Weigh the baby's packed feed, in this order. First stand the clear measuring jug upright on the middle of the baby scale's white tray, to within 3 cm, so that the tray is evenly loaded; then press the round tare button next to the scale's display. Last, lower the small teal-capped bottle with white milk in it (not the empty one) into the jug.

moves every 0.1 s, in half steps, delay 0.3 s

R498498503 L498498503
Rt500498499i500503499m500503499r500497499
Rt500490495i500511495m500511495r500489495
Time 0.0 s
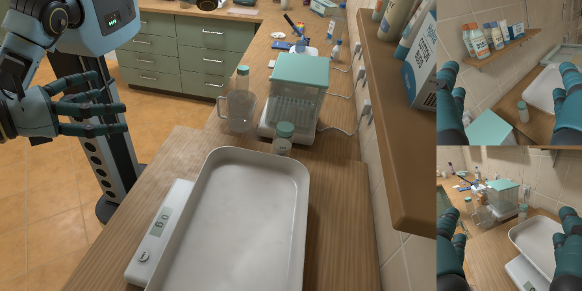C542 R451566352579515559559500420112t519434631i519566631m481566631r481434631e371594376 L515524460542507410411522460112t519566631i519434631m481434631r481566631e489576562

Rt500480489i500520489m500520489r500480489
Rt500476484i500524484m500524484r500476484
Rt500481486i500519485m500519485r500481485
Ri500512490m500512490r500488490
hold
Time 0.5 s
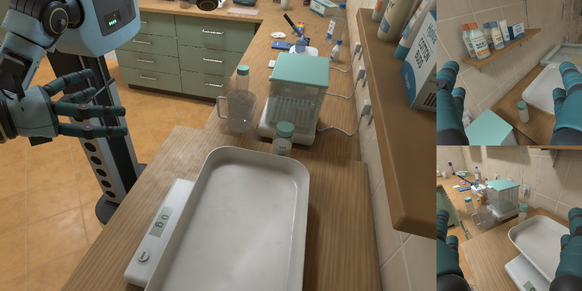C542 R451566352579515559559501420112t519420624i519579625m481579625r481421625e371594376 L515524460542507410411522460112t519566631i519434631m481434631r481566631e489576562

Rt500499499
Rt500501501i500499501m500499501r500501501
R507504514499502502500t500514509i500487509m500487509r500513509
R518514534497504505500
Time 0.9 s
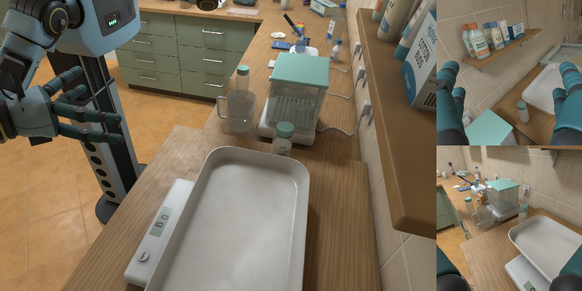C542 R451566352579515559559501420112t519405613i519594613m481594613r481406613e371594376 L515524460542507410411522460112t519566631i519434631m481434631r481566631e489576562

R532526560495506511500t500512508i500488508m500488508r500512508
R546536583493508514500t500504503i500489507m500489507r500511507
R556542597492508516500t500504502i500497501m500497501r500503501
R560546605491510518500t500505503i500497502m500497502r500503502
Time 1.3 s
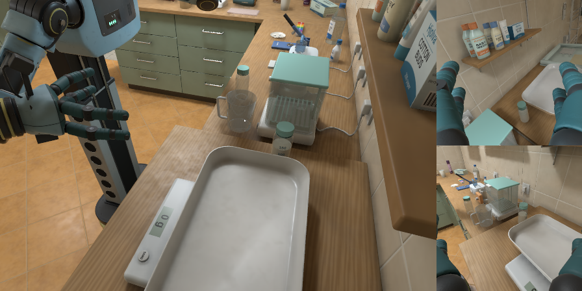C542 R453568355580518557558501419112t519418621i519584620m481584620r481416620e370595377 L515524460542507410411522460112t519566631i519434631m481434631r481566631e489576562

R562548606492510519500i500495503m500495503r500505503
R561548607492510519500t500508504i500486507m500486507r500514507e480496508
R561548607492510519500t500504502i500493504m500493504r500507504e486488496 L498500503
R561548607491512521500t500499500i500501499m500501499r500499499
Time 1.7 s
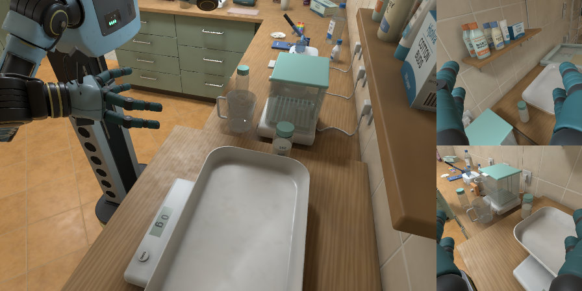C542 R463576371581529551553503415112t519423625i519578624m481578624r481422624e367599383 L515524460542507410411522460112t519566631i519434631m481434631r481566631e489576562

R565550601491512521500
R574550595491510518500
R579550591491510518500
R581548592492510519500e587454433
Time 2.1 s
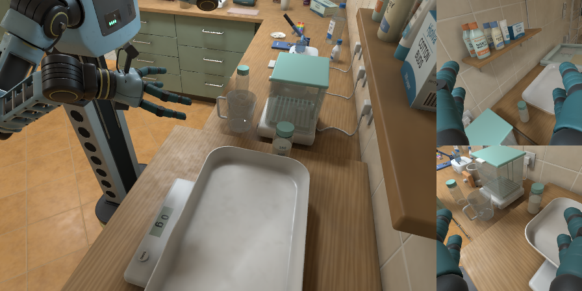C542 R475585390579542544547505412112t519426627i519572627m481572627r481428628e365597382 L515524460543507410411522460112t519566631i519434631m481434631r481566631e489576562

R570546597491512521500e609482455
R559544604490514522500e626522490
R548540613487516523500e639552525
R542536619486516524500e648562552
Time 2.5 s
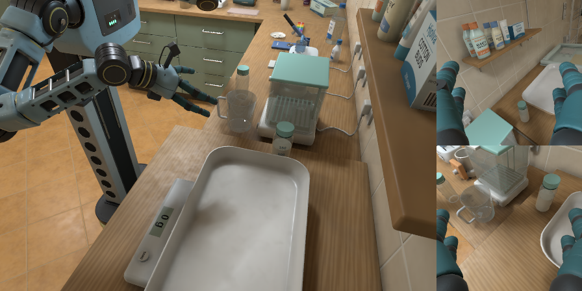C542 R488594404576552538541505409112t519425626i519574626m481574626r481425626e374589371 L515524460543507410411522460112t519566631i519434631m481434631r481566631e489576562

R543536620488514526500e649558572
R553538616488514526500e651544588
R556538607488514526500
R556536597489512524500
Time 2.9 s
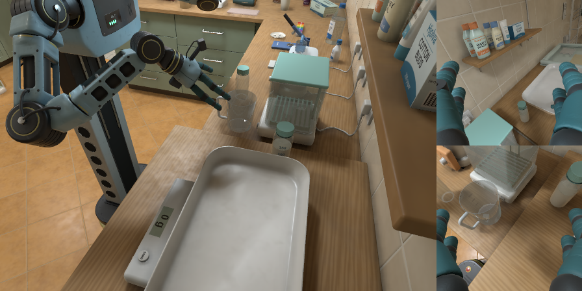C542 R499603426570567525531504405112t519425626i519575626m481575626r481425626e398596373 L515524460543507410411522460112t519566631i519434631m481434631r481566631e489576562

R544528579490510519500
R532522560493508514500e573482546
R519512537494506508500e548480522
R508506517e524486507
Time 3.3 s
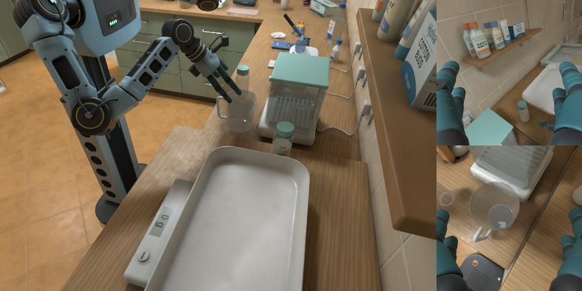C542 R509610444560579515523502403112t519425626i519575626m481575626r481425626e423602389 L515524461543507410411522460112t519566631i519434631m481434631r481566631e489576562

hold
hold
hold
hold
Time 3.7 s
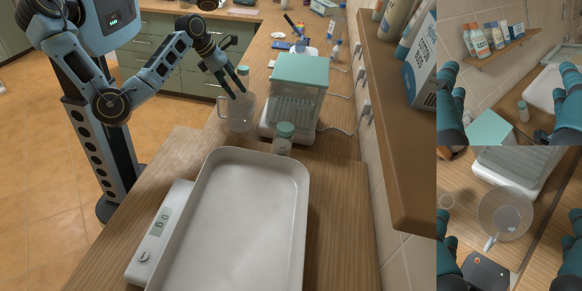C542 R512613451556582511519499402112t519425626i519575626m481575626r481425626e433600395 L515524461543507410411522460112t519566631i519434631m481434631r481566631e489576562

hold
hold
hold
R497498498
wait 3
R510518507
R523538513
R532562517
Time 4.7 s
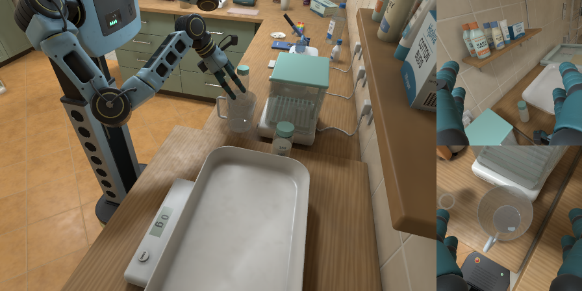C542 R512613450556582511519500402112t519425626i519575626m481575626r481425626e433600395 L515524461542507410411522460112t519566631i519434631m481434631r481566631e489576562

R533574515e501504513
R526580512e501500503
R516574508501498498500
R505560503
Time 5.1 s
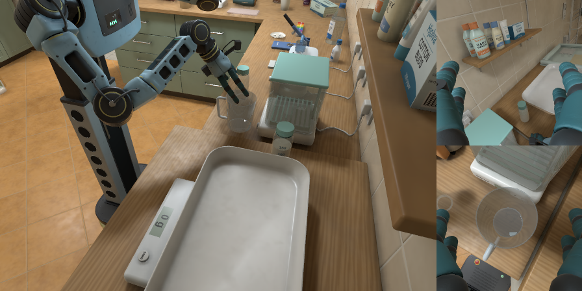C542 R516619452556582511519500402112t519425626i519575626m481575626r481425626e433600397 L515524461542507410411522460112t519566631i519434631m481434631r481566631e489576562

R500544500
R498524499
R498510499
hold
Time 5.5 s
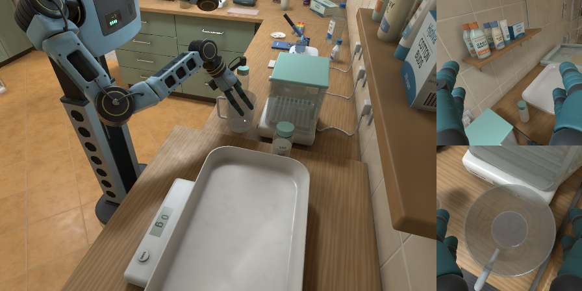C542 R520632454556582511520500402112t519425626i519575626m481575626r481425626e433601398 L515524461542507410411522460112t519566631i519434631m481434631r481566631e489576562

hold
hold
Rt500514505i500490505m500490505r500510505
hold
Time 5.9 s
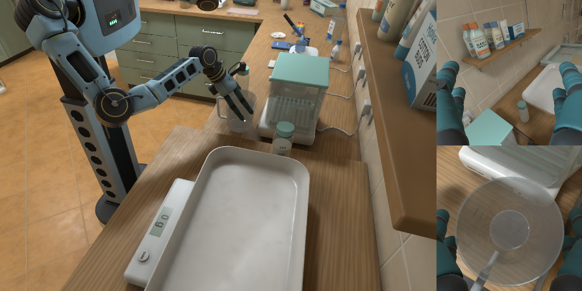C542 R520635454556582511520500402112t519425626i519575626m481575626r481425626e432602398 L515524461542507410411522460112t519566631i519434631m481434631r481566631e489576562

Ri500490505m500490505r500510505
Rt500508501i500491502m500491502r500509502
Rt500501500i500497501m500493501r500508501
Rm500494500
Rm500495500r500505500
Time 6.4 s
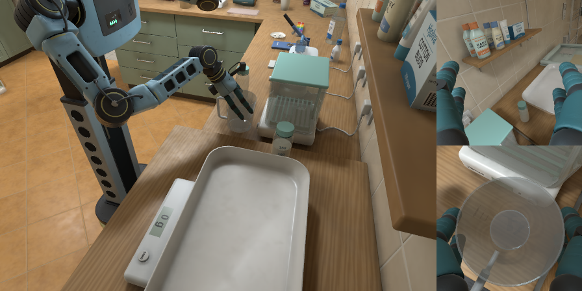C542 R520635454556582511520500402112t519437631i519566630m481566630r481434630e432602398 L515524461542507410411522460112t519566631i519434631m481434631r481566631e489576562

Rt500505501i500493502m500497501r500504501
Rt500512503i500483504m500488503r500513503
Rt500518503i500474505m500478503r500522503
R497486501t500519503i500471504m500475502r500524502
R497462501
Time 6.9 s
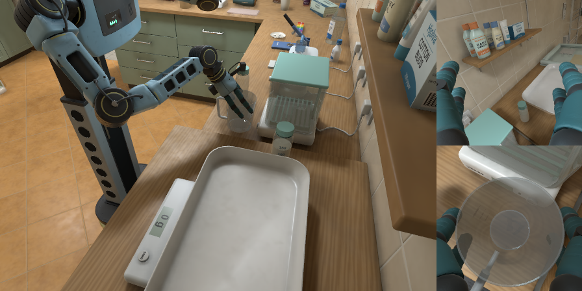C542 R520635454556582511520500402110t519438630i519565630m481557631r481443631e432602398 L515524461542507410411522460112t519566631i519434631m481434631r481566631e489576562

R498430499
R498398499
R499380494
R498370489e537462498
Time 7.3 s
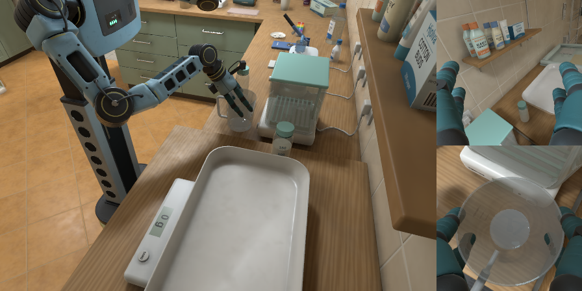C542 R520633454556582511520500402104t519442631i519562631m481555632r481447633e433601397 L515524461542507410411522460112t519566631i519434631m481434631r481566631e489576562

R495376468502504501500
R494390441502510501500
R490414410500516500500
R488444387500522500500
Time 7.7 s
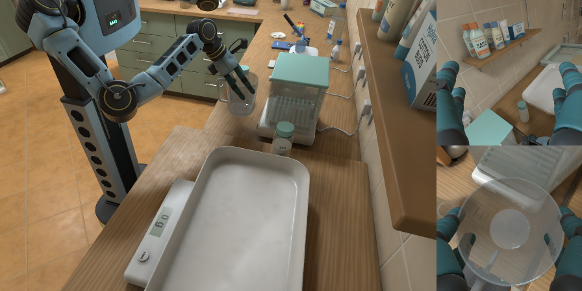C542 R520614453556582511520500402104t519442631i519561631m481555632r481447633e438595396 L515524461542507410411522460112t519566631i519434631m481434631r481566631e489576562

R487468374500526500500e467488449
R487482367499530502500e460494452
R487488367499530502500
R487492367499530502500
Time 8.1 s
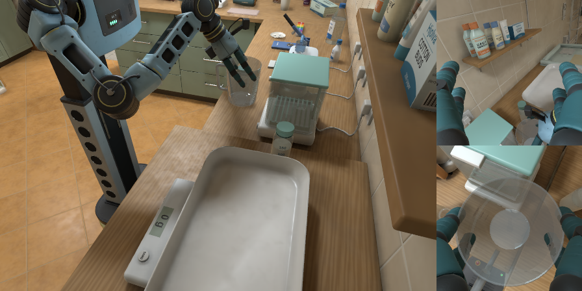C542 R519598439557582507512501401104t519442631i519561631m481555632r481447633e438589389 L515524461542507410411522460112t519566631i519434631m481434631r481566631e489576562

R487492367499530502500
R487492367499530502500
R486492369500530500500e460488466
R488490370498530499500e464488471
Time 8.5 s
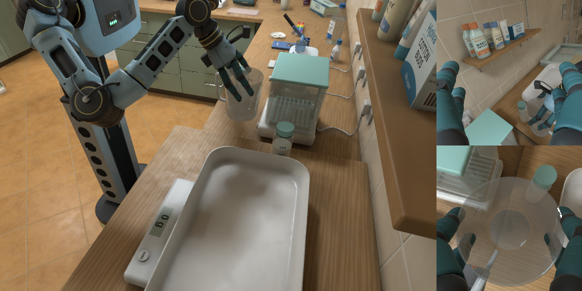C542 R517595415557582498494501400104t519442631i519561631m481555632r481447633e430588380 L515524461542507410411522460112t519566631i519434631m481434631r481566631e489576562

R488490370498528499500e467486474
R488492370497528501500e473482475
R488492370499528502500e478480478
R487490371499530502500e483480482
